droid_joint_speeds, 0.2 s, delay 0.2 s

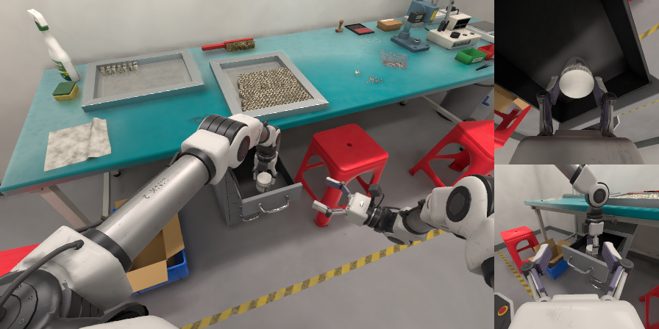R joints 93 -6 74 -77 86 19, 607 23 731, 12 99 0, 99 -12 0, 86. L joints 88 -1 39 0 -48 6, 703 233 578, 0 0 -100, 9 -100 0, 56. Torso joints 516. Camera 128 34 1327, 61 29 -74, 43 -90 0

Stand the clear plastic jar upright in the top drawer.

[0.01, 0.00, 0.01, 0.00, 0.00, -0.01, 0.10, 0.01, 0.00, 0.02, 0.00, 0.01, 0.00, 0.16, 0.000]
